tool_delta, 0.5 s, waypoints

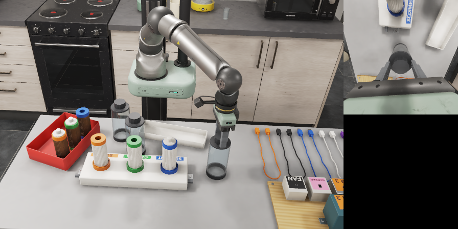R 184 744 887, 0 100 0, -12 0 99, 56. Base. Camera 911, 1 59 81, 100 -2 0

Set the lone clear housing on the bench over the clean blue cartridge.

R500500498501499498476
